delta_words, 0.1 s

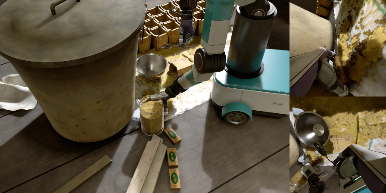R 148 978 1298, -24 30 -92, 16 95 27, 0, tips 16 42 121, 25 55 121, 6 55 122, -8 29 64, -17 31 56. L -1 1181 1005, -24 84 -49, 89 0 -45, 90, tips 15 6 122, 24 -102 120, 6 -96 123, -8 -28 65, -17 -31 57. Camera 1204, -3 72 69, 100 4 0

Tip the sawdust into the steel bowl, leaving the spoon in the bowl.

R near 1t501511495i498492497m500495498r500500499l500500501 L right 1 near 1 tipaway 0 close 14t500491502i500504502m500503500r500500500l501500501
